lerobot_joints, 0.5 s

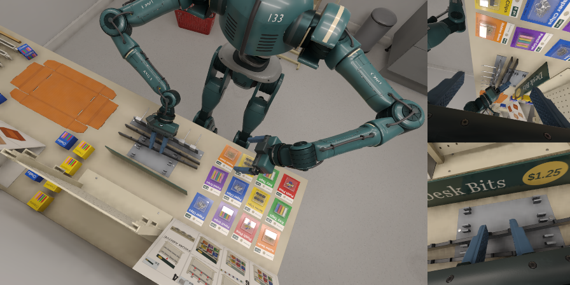R joints 71 41 -110 108 13 -59 -84, 515 -153 45, 71 5 -70, 7 -100 0, 36. L joints 83 63 -92 109 116 -56 -56, 428 166 189, 1 -63 -77, 100 1 0, 110. Torso joints 437. Base. Camera 739 137 878, -39 -11 -91, -46 88 9
{"right_j1.pos": 71.2, "right_j2.pos": 41.2, "right_j3.pos": -109.8, "right_j4.pos": 107.8, "right_j5.pos": 13.4, "right_j6.pos": -59.2, "right_j7.pos": -84.1, "right_grip.pos": 33, "left_j1.pos": 82.5, "left_j2.pos": 63.4, "left_j3.pos": -92.3, "left_j4.pos": 108.7, "left_j5.pos": 115.7, "left_j6.pos": -56.2, "left_j7.pos": -55.8, "left_grip.pos": 100, "t1.pos": 436.5, "forward.pos": 0.0, "left.pos": 0.0, "turn_left.pos": 0.0}

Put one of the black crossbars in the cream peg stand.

{"right_j1.pos": 79.3, "right_j2.pos": 43.3, "right_j3.pos": -108.9, "right_j4.pos": 113.3, "right_j5.pos": 22.2, "right_j6.pos": -62.1, "right_j7.pos": -87.9, "right_grip.pos": 22, "left_j1.pos": 82.5, "left_j2.pos": 63.5, "left_j3.pos": -92.3, "left_j4.pos": 108.7, "left_j5.pos": 115.7, "left_j6.pos": -56.2, "left_j7.pos": -55.8, "left_grip.pos": 100, "t1.pos": 436.6, "forward.pos": 0.0, "left.pos": 0.0, "turn_left.pos": 0.0}
